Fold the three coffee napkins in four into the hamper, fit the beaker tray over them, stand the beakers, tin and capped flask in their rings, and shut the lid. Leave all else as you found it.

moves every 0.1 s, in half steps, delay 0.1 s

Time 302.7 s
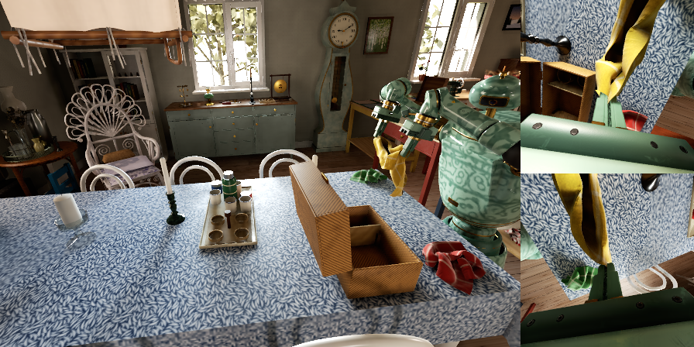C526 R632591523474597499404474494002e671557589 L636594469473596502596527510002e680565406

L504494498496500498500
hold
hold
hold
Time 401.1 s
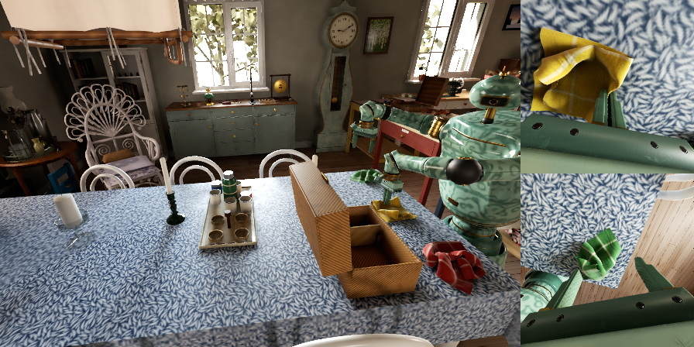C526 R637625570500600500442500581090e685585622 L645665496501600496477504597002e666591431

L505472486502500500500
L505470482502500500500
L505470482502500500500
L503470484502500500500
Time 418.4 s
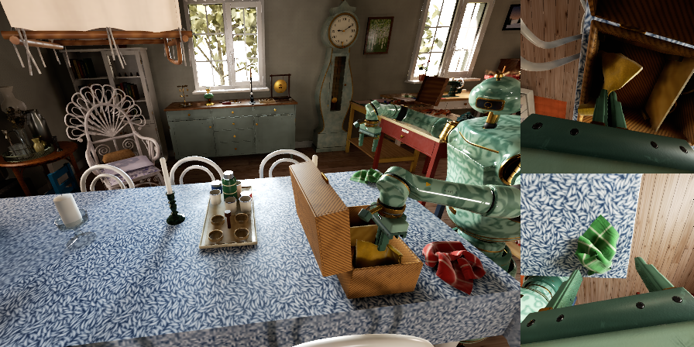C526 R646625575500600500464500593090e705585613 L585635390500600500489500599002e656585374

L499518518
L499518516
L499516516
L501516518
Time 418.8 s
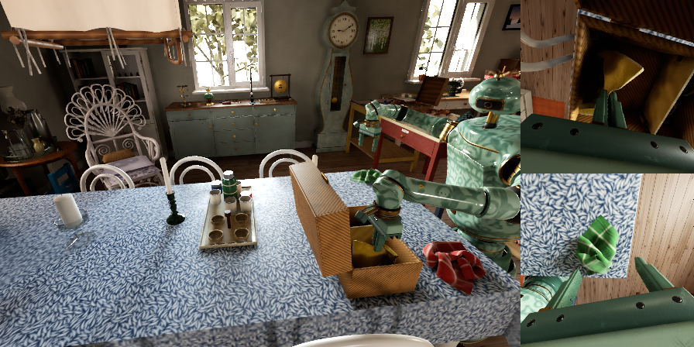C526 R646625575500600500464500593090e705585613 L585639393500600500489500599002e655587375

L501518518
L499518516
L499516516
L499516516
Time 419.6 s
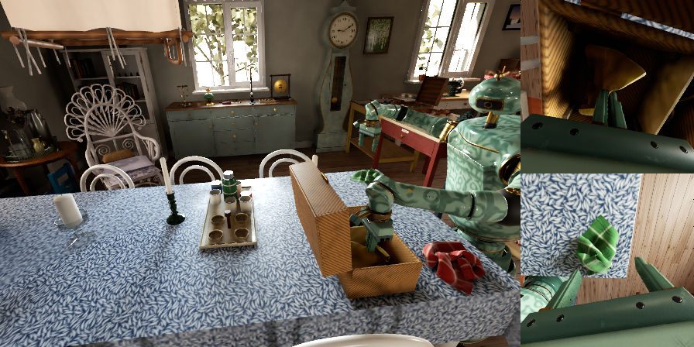C526 R646625575500600500464500593090e705585613 L584647401500600500489500599002e653590378

L499516516
L499516516
L499516516
L501516516
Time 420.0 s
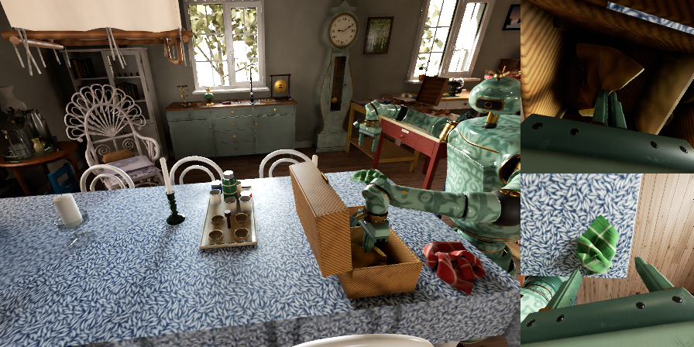C526 R646625575500600500464500593090e705585613 L584651404500600500489500599002e652592379

L499516516
L499514516
L499514516
L499516516
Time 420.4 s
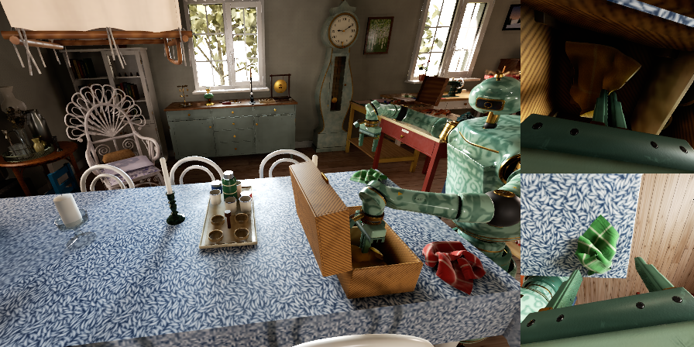C526 R646625575500600500464500593090e705585613 L583654408500600500490500599002e650593381

L499516516
L499516516
L499516516
L499516514
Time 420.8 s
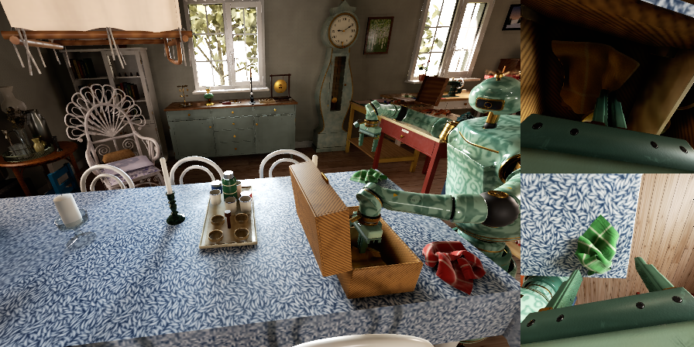C526 R646625575500600500464500593090e705585613 L583659412500600500490500599002e649596384

L501516514
L501514516
L499514516
L499516516
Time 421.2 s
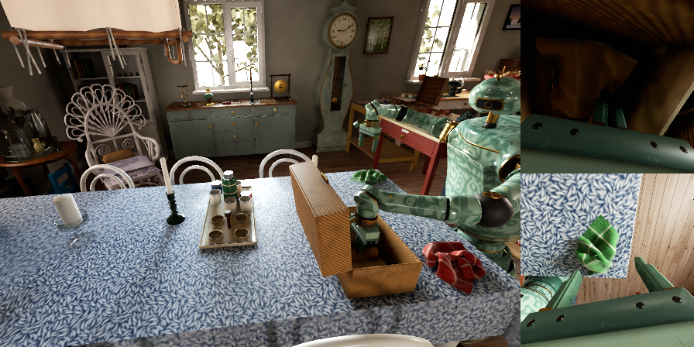C526 R646625575500600500464500593090e705585613 L583662415500600500490500599002e648597385

L499514514
L500508508
hold
hold
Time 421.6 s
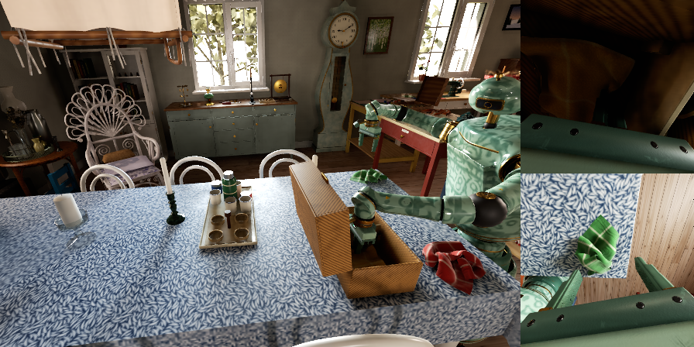C526 R646625575500600500464500593090e705585613 L582665418500600500490500599002e647598387

hold
hold
L500500502500498500516
hold
L500502504
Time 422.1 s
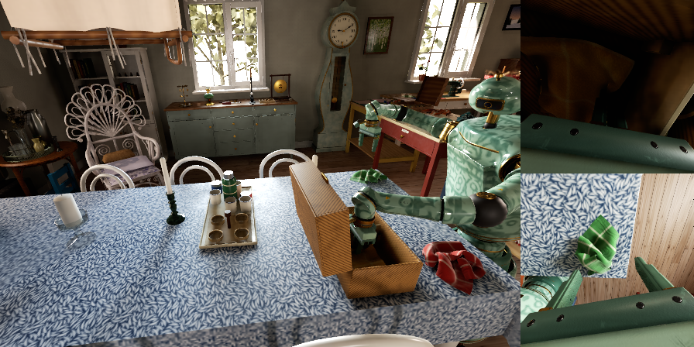C526 R646625575500600500464500593090e705585613 L582665418500600500489500599018e647598387

hold
L500500504
L500500504
L500498508
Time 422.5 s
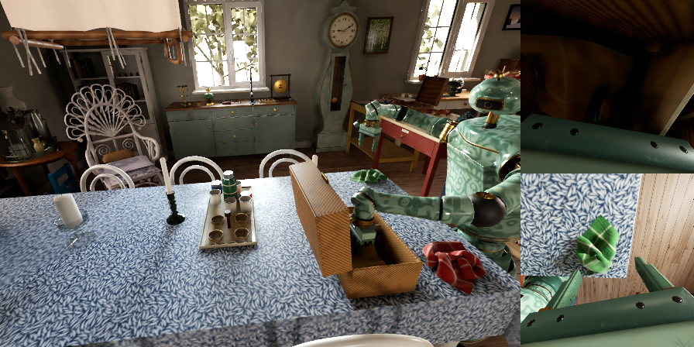C526 R646625575500600500464500593090e705585613 L582665419500600500489500599018e647599388

L501494514
L499492516
L499488516
L500472508
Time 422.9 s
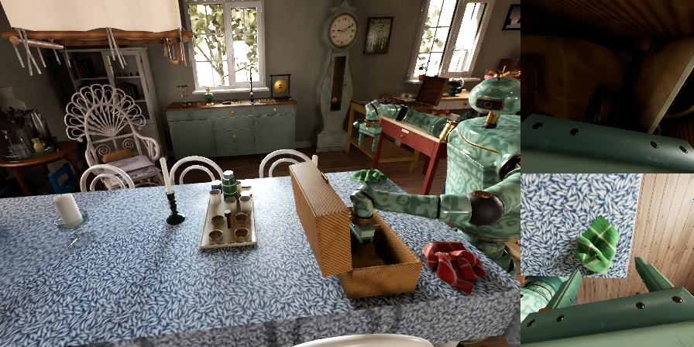C526 R646625575500600500464500593090e705585613 L582665421500600500489500599018e646598389

L502456500
L502448496
L502448496
L502448496
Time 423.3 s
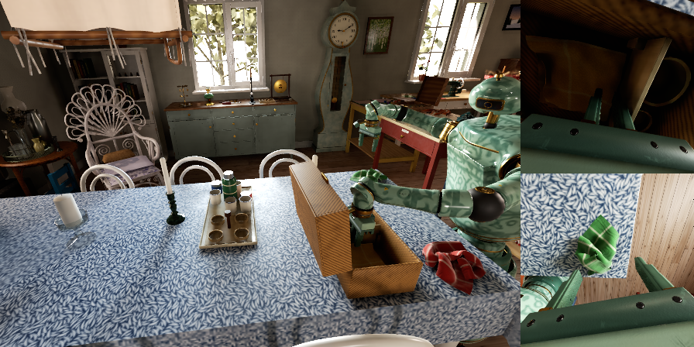C526 R646625575500600500464500593090e705585613 L582657422500600500489500599018e646595389

L504448494500500500540
L511446485500500500540
L519444475500500498540
L521436471502500500540
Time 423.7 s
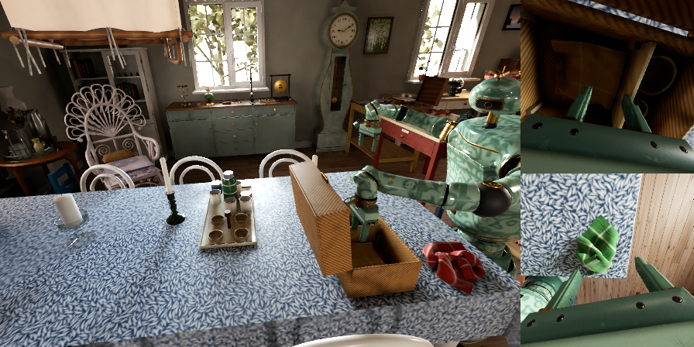C526 R646625575500600500464500593090e705585613 L583644419500600500489500599058e648588385

L523440471500500500536
L523442469
L523442469
L523442471
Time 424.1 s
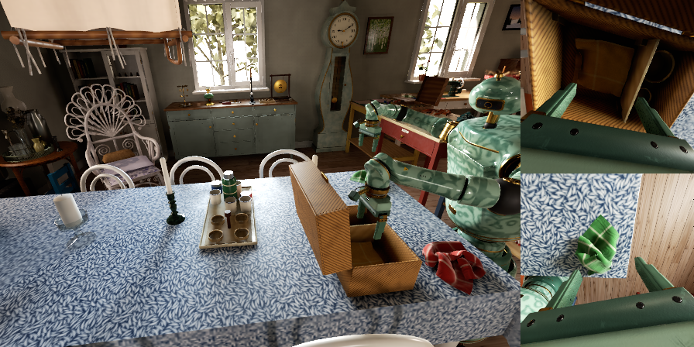C526 R646625575500600500464500593090e705585613 L587631413500600500489500599100e653583379

L521446473
L513466481
L506488494
hold
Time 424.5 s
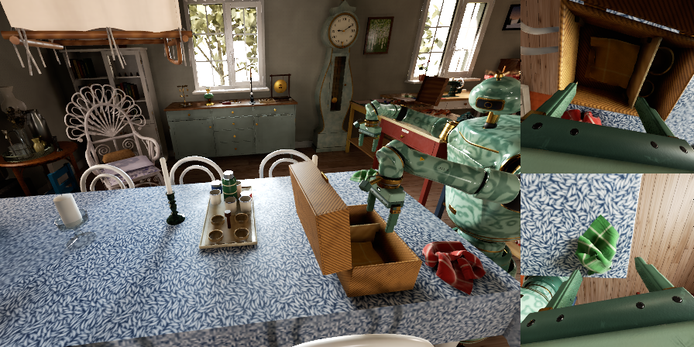C526 R646624575500600500464500593090e705585613 L591623408500600500489500599100e655579377

hold
hold
R496504498500486500460 L513496511502510506460
R490510496500472500460 L525492523503518512500
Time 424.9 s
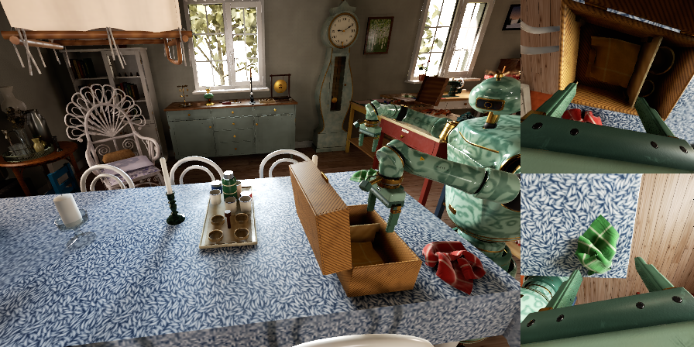C526 R646625575500600500461500592084e705586613 L591622409499600500491499600082e656580376

R488514495500466500460 L529492525503520514500
R490514494500464500475 L529492527503520514500
R490514494500464500500 L529492527503522514500
R488514495500466500500 L529492527503522514500
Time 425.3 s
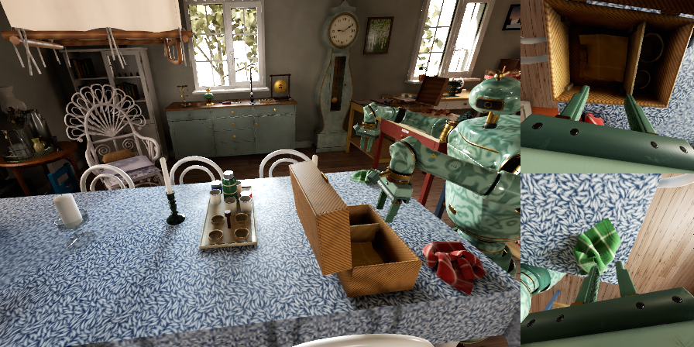C526 R643628574500600500441500580028e703588613 L597621414489599503505498600060e660581371

R488512495500466500500 L529492527505520514500
R488514495500466500500 L529492527505520514500
R488512495500466502500 L529492527503522514500
R488514495500466500500 L529492529503520514500
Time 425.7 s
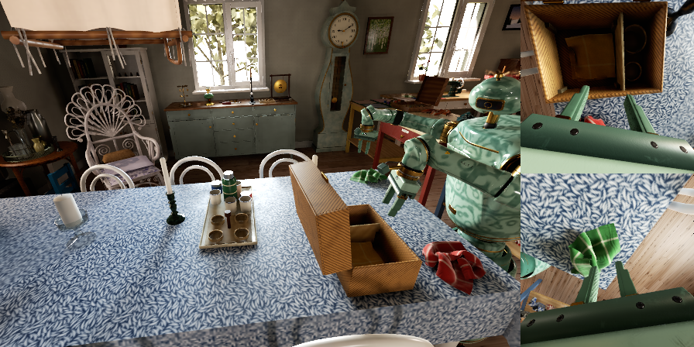C526 R640631573500600500420500560028e699592611 L604619421478597508523497597060e665583365

R488514495500466500500 L527490529505520514500
R488514495500466500500 L529492527505520514500
R490512494500466500500 L529492527503522514500
R490512496500466500500 L529492529503522514500
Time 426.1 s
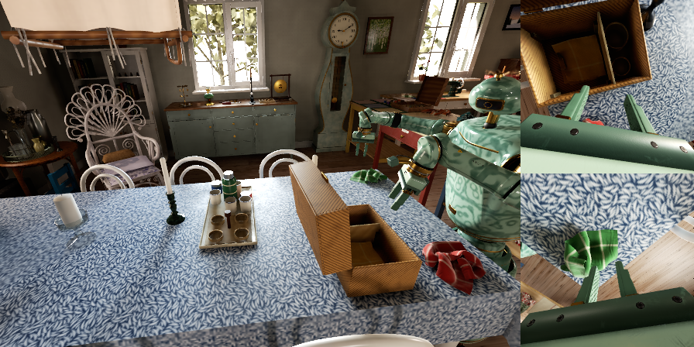C526 R637634572500600500407500538028e697595610 L610618427470594515538498592060e668584362

R488514497500466502500 L529490529503520514500
R488514495500466502500 L529492529505520514500
R492516494500468500500 L526498533509522514500
R496520496500468500500 L520504539513524511500
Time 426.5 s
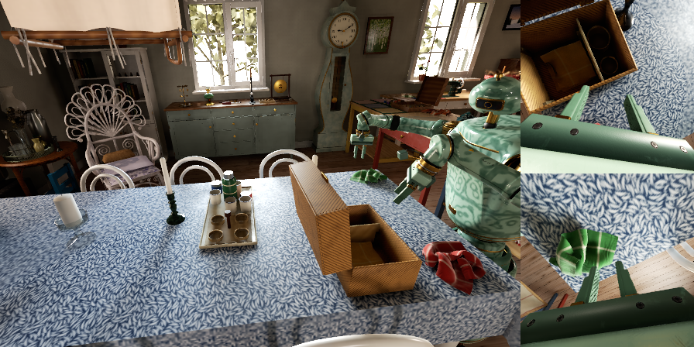C526 R635637571500600500401500516028e695598608 L615616432463590522550499586060e671585360

R496522496500466500500 L516506543514524509500
R496522496500466500500 L516508543514524509500
R496522496502468500500 L518508543515524511500
R498522496502468500500 L520506543515524511500
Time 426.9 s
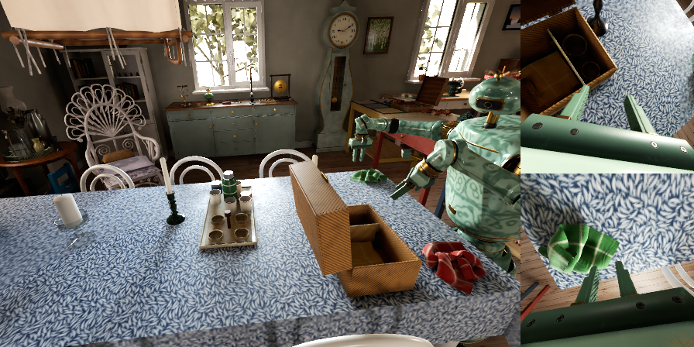C526 R634642570500600500400500491028e694603607 L619618441462585538565496576060e672589359

R498522496500468500500 L520506543515524511500e508506496
R496522496500466500500 L518506541514524509500
R496522496500466500500e494528490 L518506541515524511500
R496522494500468498500e496528490 L520508541515524511500
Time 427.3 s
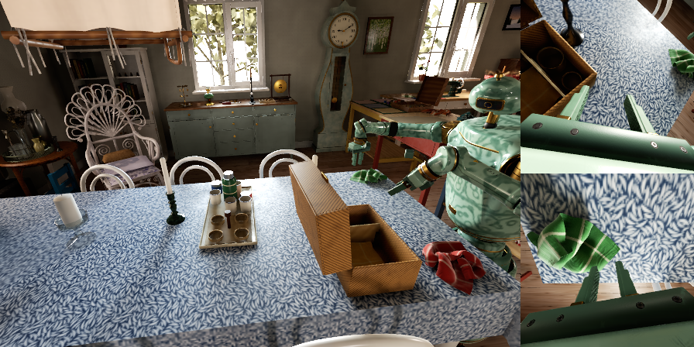C526 R633648569501600500407501463028e693609606 L623620452464576555579494560060e674592358

R498522496500468500500e496524490 L520506543515522511500
R498520496502468500500e498522492 L520504543514522509500
R498522496502468500500 L520504541514524509500
R496522496500466500500 L520506541515524511500
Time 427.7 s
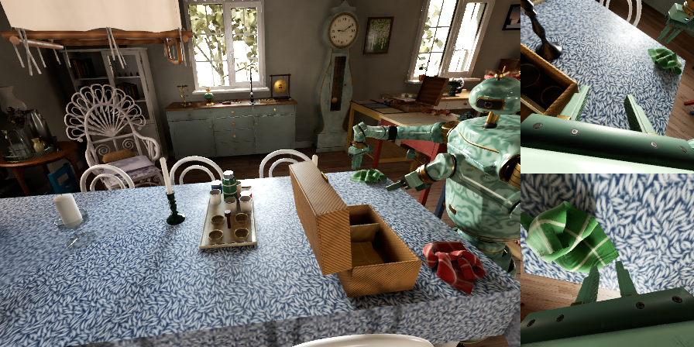C526 R632652569501600501417502445028e692613604 L627621460468568566588495548060e673594358

R496522496500466500500 L520506541515524511500
R496522496500468500500 L522506541515524511500
R496522496500468500500 L522506541515524511500
R496520496500470500500 L520506539512522509500
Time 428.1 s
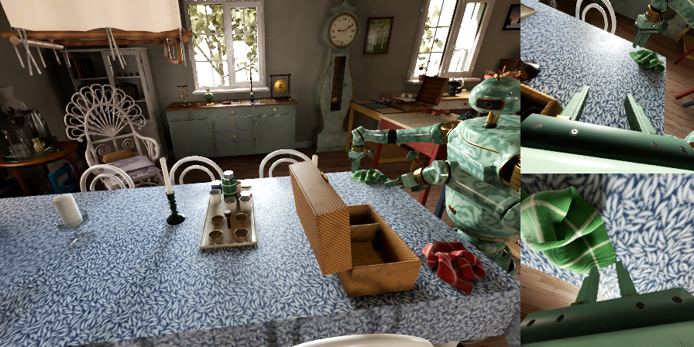C526 R631657568501600501433502426028e691618602 L631623469476558578595498531060e672597359

R500512498500480500500 L513502523508514506500
hold
hold
hold
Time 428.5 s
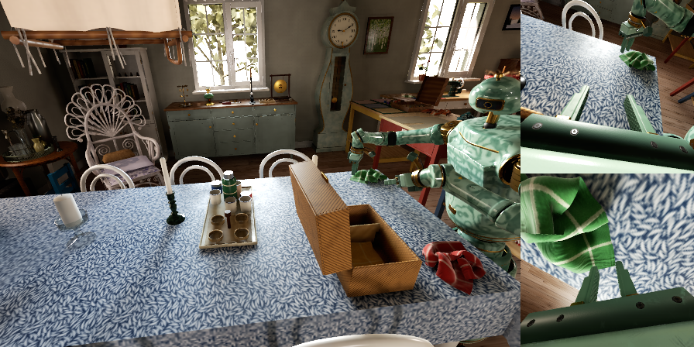C526 R631659567501600502443502418028e691620601 L633623473481553583597500522060e670600360

R500500500
R500504500
R500508498
R500510498
R500510500502500500500
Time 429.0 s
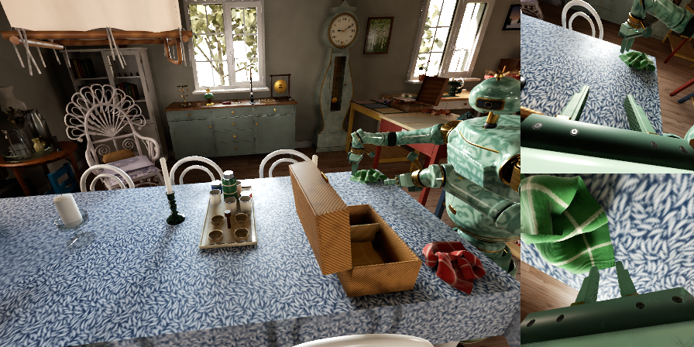C526 R630660567501600502442502418028e691621601 L633623473481553583597500522060e670600360

R502510500
R502510500
R502510500
R500512500500502500500
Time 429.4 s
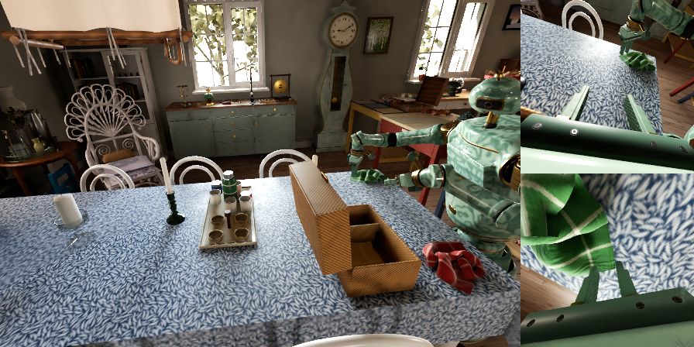C526 R631663567502600502442503418028e692623600 L633623473481553583597500522060e670600360

R500512498
R500510500
R502510500
R502510500
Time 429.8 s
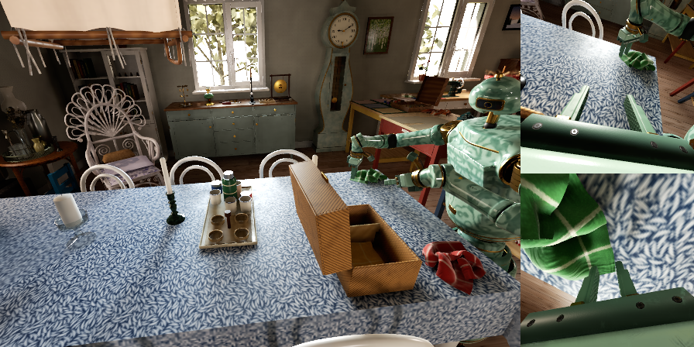C526 R630666567502600503442503419028e692624600 L633623473481553583597500522060e670600360

R500508500
R500506500
R500508500
R502508500
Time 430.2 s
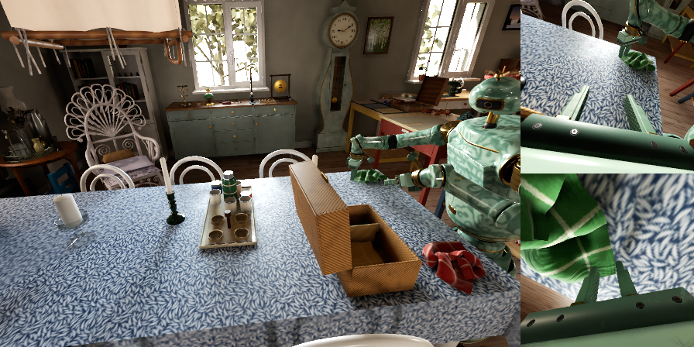C526 R630668567502600502442503419028e692625599 L633623473481553583597500522060e670600360

R502508500
R502508500
R500508500
R500498500
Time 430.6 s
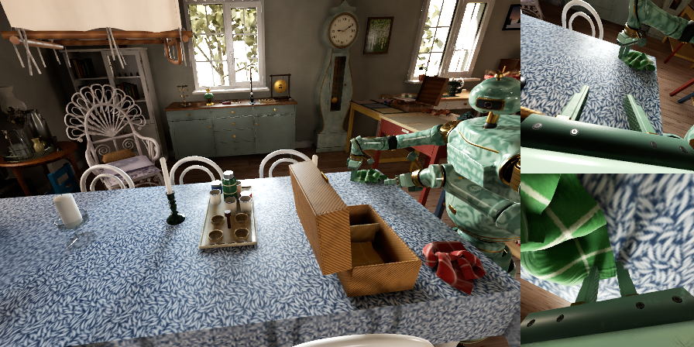C526 R630669567501600502442503419028e693626599 L633623473481553583597500522060e670600360

hold
hold
hold
R502500500
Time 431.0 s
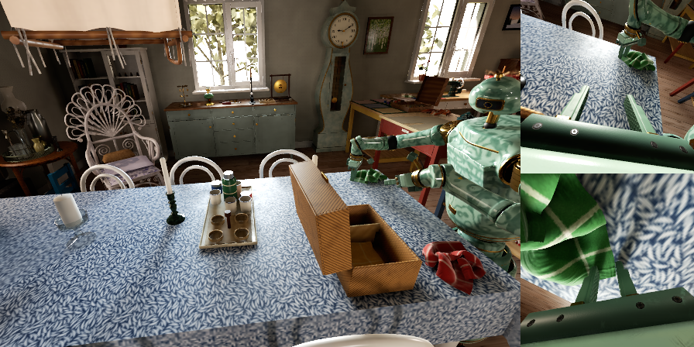C526 R630669567502600502442503419028e692626599 L633623473481553583597500522060e670600360

hold
R502500500500500500495
R502502500
R500504500
hold
R500504500500500500497
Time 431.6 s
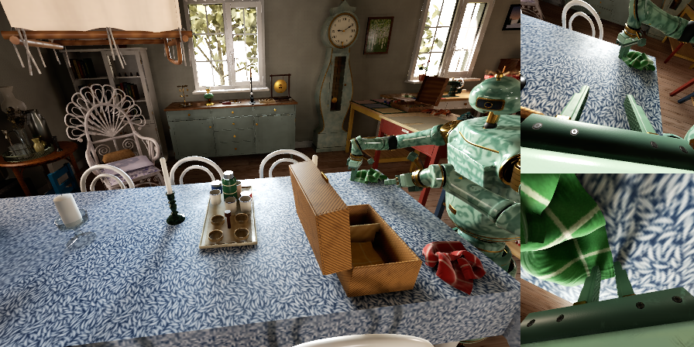C526 R630669567502600502442503419023e693626599 L633623473481553583597500522060e670600360

hold
R502504502500500500495
hold
hold
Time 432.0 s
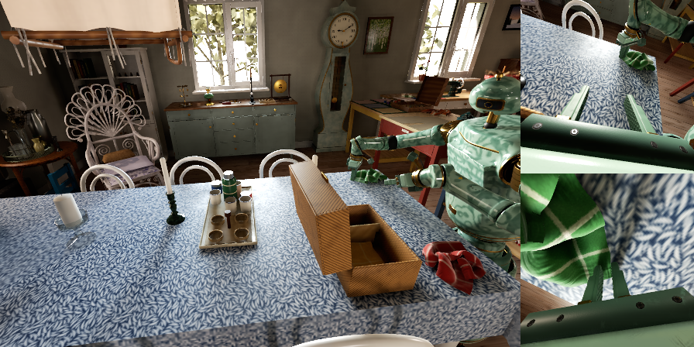C526 R630669567502600502442502419015e693626599 L633623473481553583597500522060e670600360

R502506500
R502506500502500500496
hold
R502504502500500500497
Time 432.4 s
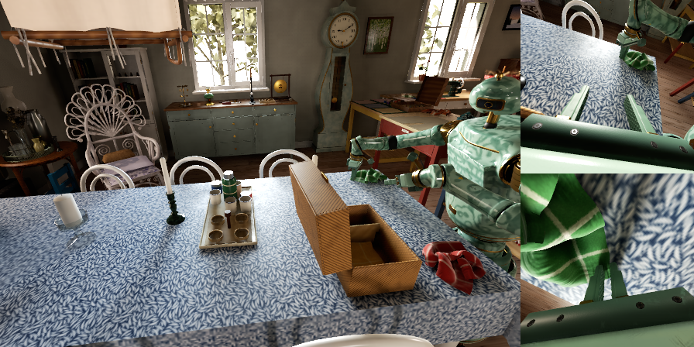C526 R630669567501600502442503419012e693626599 L633623473481553583597500522060e670600360

hold
R500504502500500500497
R500504500
R500506500502500498507
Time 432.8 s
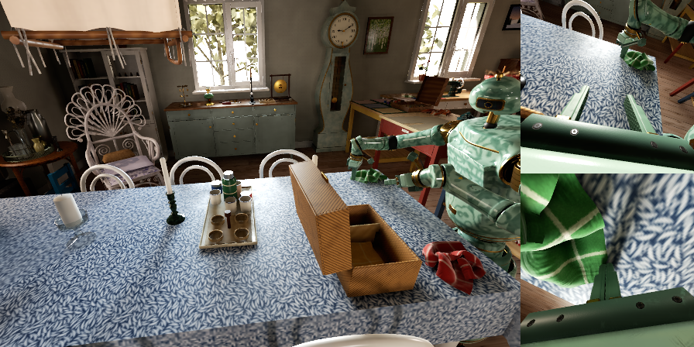C526 R630669567501600502442502419000e693626599 L633623473481553583597500522060e670600360

hold
R502504500500500500500
hold
R502504500500500500495
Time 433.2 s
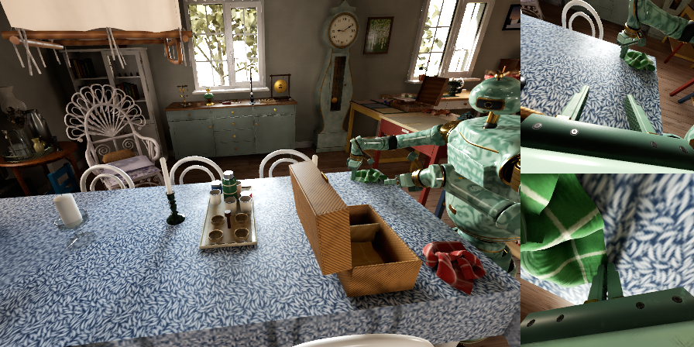C526 R630669567502600502442503419004e693626599 L633623473481553583597500522060e670600360

hold
R500506500
hold
hold
R500504500
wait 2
